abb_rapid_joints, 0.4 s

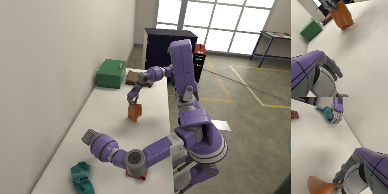R joints 95 90 -70 128 92 -57 -5, 396 -283 167, -7 -6 -100, 74 67 -9, 2, tips 11 32 125, 21 47 125, 3 50 126, -13 47 121. L joints 99 36 -78 73 109 -65 -67, 567 97 88, 7 -3 -100, 6 100 -3, 40, tips 15 -19 124, 21 -74 125, 4 -75 125, -12 -75 122. Torso joints 419. Base. Camera 318 872 991, -1 -84 -54, -99 -5 9
T_ROB_R: MoveAbsJ [95.3,90.0,-70.3,127.5,92.0,-56.8,-5.4], vmax, fine, tool0;
T_ROB_R: g_MoveTo 1.8;
T_ROB_R: Set_thumb [10.6,31.6,124.6];
T_ROB_R: Set_index [21.3,47.2,124.6];
T_ROB_R: Set_middle [2.8,49.6,126.4];
T_ROB_R: Set_ring [-12.5,46.8,121.4];
T_ROB_L: MoveAbsJ [99.0,36.0,-78.1,73.0,109.2,-64.6,-67.3], vmax, fine, tool0;
T_ROB_L: g_MoveTo 40.4;
T_ROB_L: Set_thumb [14.9,-19.0,124.3];
T_ROB_L: Set_index [20.8,-73.9,125.2];
T_ROB_L: Set_middle [3.7,-74.9,125.4];
T_ROB_L: Set_ring [-12.2,-74.5,121.8];
Set_torso [418.7];
Set_base [0.0,0.0,0.0];

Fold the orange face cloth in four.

T_ROB_R: MoveAbsJ [97.2,105.3,-74.3,131.9,92.2,-56.9,0.3], vmax, fine, tool0;
T_ROB_R: g_MoveTo 0.0;
T_ROB_R: Set_thumb [19.2,73.5,105.6];
T_ROB_R: Set_index [18.7,26.9,114.4];
T_ROB_R: Set_middle [5.5,35.6,118.6];
T_ROB_R: Set_ring [-12.4,47.4,121.2];
T_ROB_L: MoveAbsJ [99.1,36.0,-78.1,73.1,109.1,-64.6,-67.2], vmax, fine, tool0;
T_ROB_L: g_MoveTo 40.2;
T_ROB_L: Set_thumb [14.9,-18.6,124.1];
T_ROB_L: Set_index [21.4,-73.9,125.2];
T_ROB_L: Set_middle [3.8,-74.8,125.5];
T_ROB_L: Set_ring [-12.9,-74.4,122.0];
Set_base [-0.1,-0.1,0.0];
